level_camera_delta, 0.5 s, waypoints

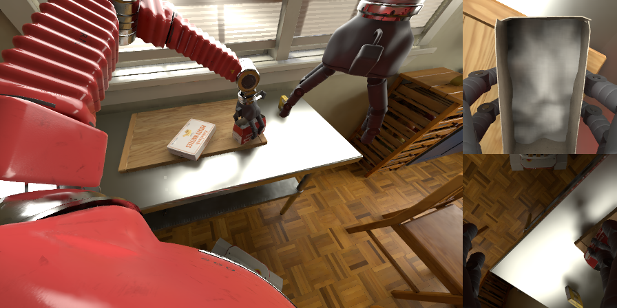R 181 184 245, 0 100 0, -86 0 50, 126, tips 18 -74 147, 18 74 147, -18 74 147, -18 -74 147. L 74 436 505, 13 98 11, 62 1 -78, 70, tips 18 43 146, 18 -42 146, -18 -42 146, -18 43 147. Camera 1366, 0 77 64, 100 0 0

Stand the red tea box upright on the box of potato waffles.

R500500500500500500500 L499496500500500500475t500481498i500525496m500526496r500475496
